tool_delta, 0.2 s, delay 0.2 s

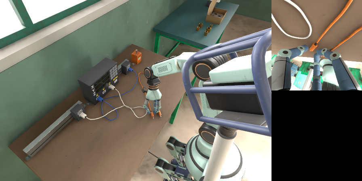R 123 854 573, 9 89 -45, 98 0 21, 19, tips 0 -35 146, 7 4 146, -8 4 147. Base. Camera 885, 1 76 65, 100 -1 0

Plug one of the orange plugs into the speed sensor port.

R507502515500500500499t500500500i500500500m501499500 B500500500
